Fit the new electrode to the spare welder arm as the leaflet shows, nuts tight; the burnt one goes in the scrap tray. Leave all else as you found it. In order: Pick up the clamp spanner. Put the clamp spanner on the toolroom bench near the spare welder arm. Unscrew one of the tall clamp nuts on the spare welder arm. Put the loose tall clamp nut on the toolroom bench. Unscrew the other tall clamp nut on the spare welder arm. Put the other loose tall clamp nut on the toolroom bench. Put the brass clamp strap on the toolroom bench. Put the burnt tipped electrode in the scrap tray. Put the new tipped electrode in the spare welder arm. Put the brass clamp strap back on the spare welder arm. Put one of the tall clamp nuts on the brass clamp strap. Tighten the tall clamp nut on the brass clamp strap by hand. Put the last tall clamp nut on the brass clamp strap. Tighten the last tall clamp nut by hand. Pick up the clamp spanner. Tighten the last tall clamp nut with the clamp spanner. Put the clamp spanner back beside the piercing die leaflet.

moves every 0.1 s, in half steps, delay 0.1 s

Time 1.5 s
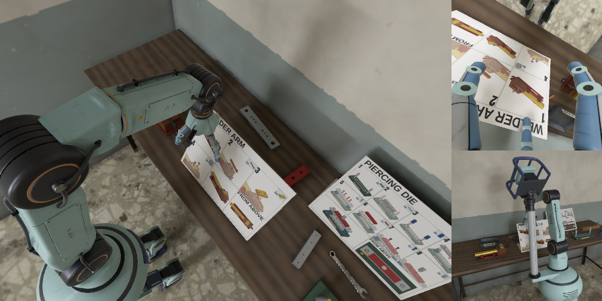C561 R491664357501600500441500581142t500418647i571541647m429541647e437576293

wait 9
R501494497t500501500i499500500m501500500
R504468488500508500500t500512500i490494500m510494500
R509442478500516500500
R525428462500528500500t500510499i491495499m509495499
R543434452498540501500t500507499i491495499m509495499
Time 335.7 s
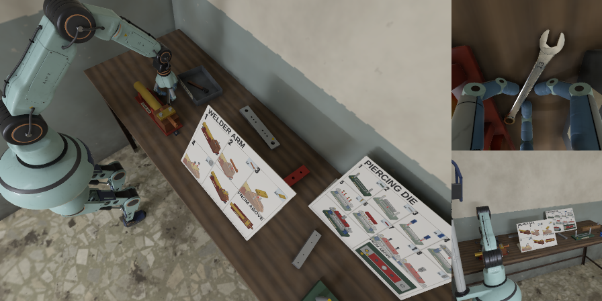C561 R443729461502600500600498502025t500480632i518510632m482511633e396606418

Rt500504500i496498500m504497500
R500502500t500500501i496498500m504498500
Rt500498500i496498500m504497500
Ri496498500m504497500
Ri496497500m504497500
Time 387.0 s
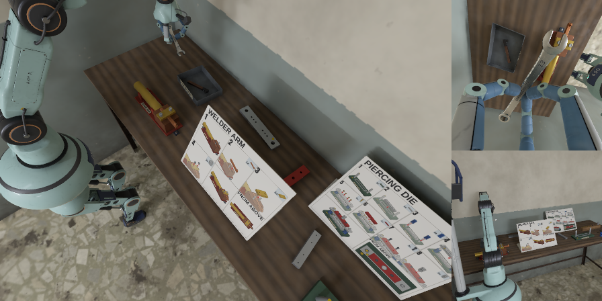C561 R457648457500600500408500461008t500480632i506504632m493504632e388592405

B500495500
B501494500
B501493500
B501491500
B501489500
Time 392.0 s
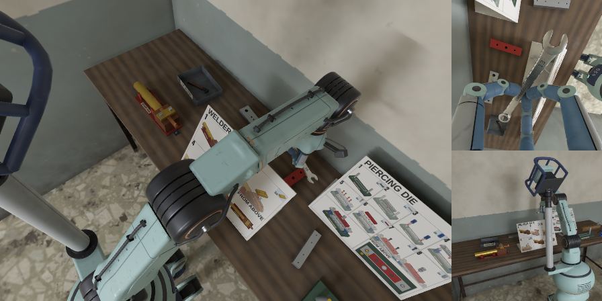C561 R562648334500600500408500461008t500480632i506504632m493504632e493592280

B503462500
B503462500
B503462500
B503463500
B503464500
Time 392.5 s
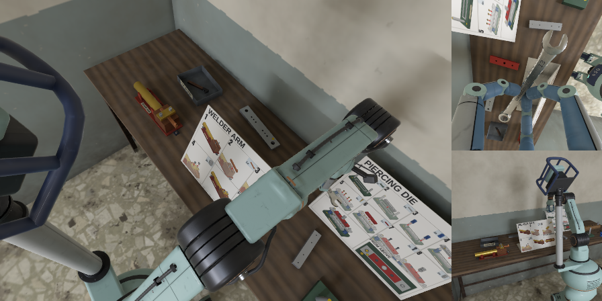C561 R575648318500600500408500461008t500480632i506504632m493504632e507592264

B502465500
B502466500
B502466499
B503468499
B503469500
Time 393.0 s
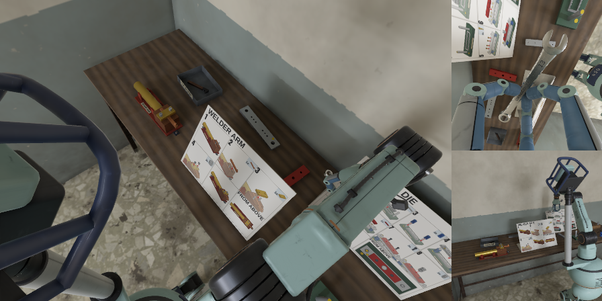C561 R587648303500600500408500461008t500480632i506504632m493504632e519592250

B502470500
B502471500
B502472500
B502473500
B502474500
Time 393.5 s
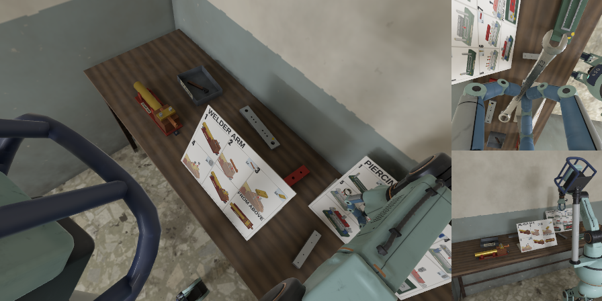C561 R597648291500600500408500461008t500480632i506504632m493504632e529592238

B502475500
B502476500
B502478500
B501479500
B501481500
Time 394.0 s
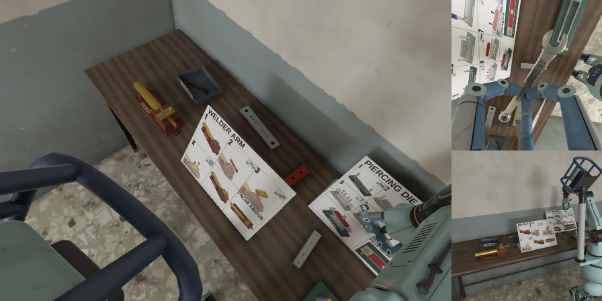C561 R605648282500600500408500461008t500480632i506504632m493504632e536592230

B501482500
B502483500
B501484500
B501486500
B501487500
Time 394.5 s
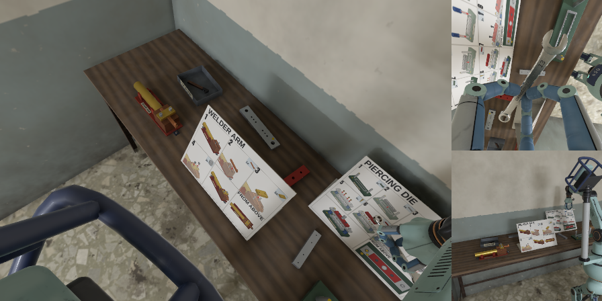C561 R612648274500600500408500461008t500480632i506504632m493504632e543592221

B501489500
B501490500
B501492500
B500493500
B500495500
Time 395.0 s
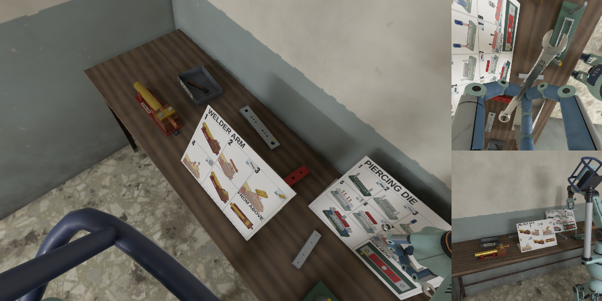C561 R615648269500600500408500461008t500480632i506504632m493504632e546592217

B500497500
B500498500
hold
hold
hold
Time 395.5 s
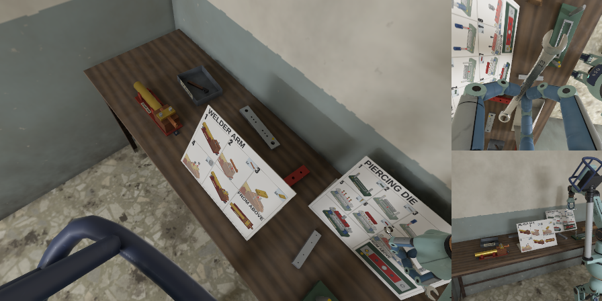C561 R616648268500600500408500461008t500480632i506504632m493504632e546592216

R499530498
R501562496
R500584494500498500500
R499596492
R499604492
